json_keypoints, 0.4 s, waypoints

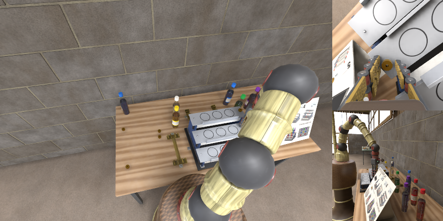R 255 -559 908, 0 0 -100, 83 56 0, 34. Base. Camera 40 146 1720, 55 -31 -77, -50 -87 0
{"arm": {"points": [254.4, -558.9, 1028.1, 232.0, -574.5, 908.1, 277.2, -544.2, 908.1]}, "base": [0.0, 0.0, 0.000]}

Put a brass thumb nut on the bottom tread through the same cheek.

{"arm": {"points": [255.2, -544.8, 1067.6, 230.3, -563.8, 947.6, 280.6, -526.8, 947.6]}}
